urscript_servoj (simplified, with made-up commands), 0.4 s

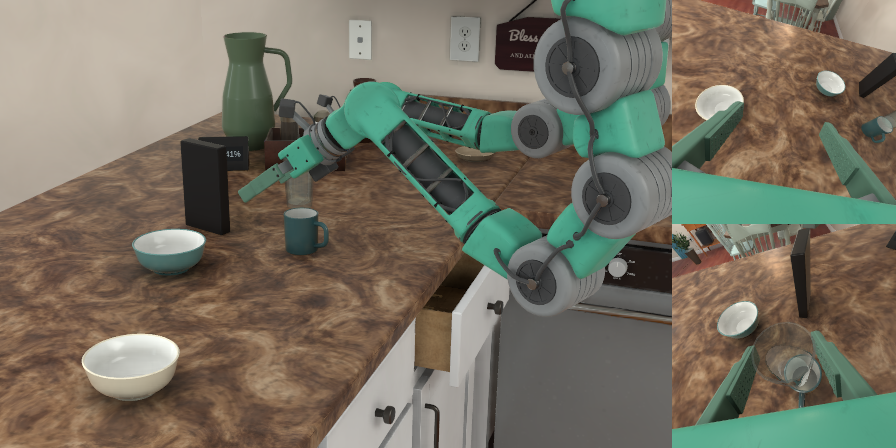R joints 19 -1 58 37 42 -52 158, 698 -396 210, 82 7 -57, 8 -100 0, 68. L joints -23 -21 41 101 141 84 -9, 537 74 319, 80 -8 -60, -10 -100 0, 104. Torso joints 602. Base. Camera -146 1435 798, 36 -87 -34, -93 -38 -1
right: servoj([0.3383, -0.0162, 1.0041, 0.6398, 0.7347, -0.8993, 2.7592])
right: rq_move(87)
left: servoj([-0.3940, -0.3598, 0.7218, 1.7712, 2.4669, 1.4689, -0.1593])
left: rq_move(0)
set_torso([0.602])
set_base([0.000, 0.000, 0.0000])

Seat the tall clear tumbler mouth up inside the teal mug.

right: servoj([0.3555, 0.0202, 0.9801, 0.6142, 0.7280, -0.8806, 2.7553])
right: rq_move(109)
left: servoj([-0.3944, -0.3588, 0.7220, 1.7698, 2.4658, 1.4698, -0.1596])
set_base([0.000, 0.000, 0.0001])
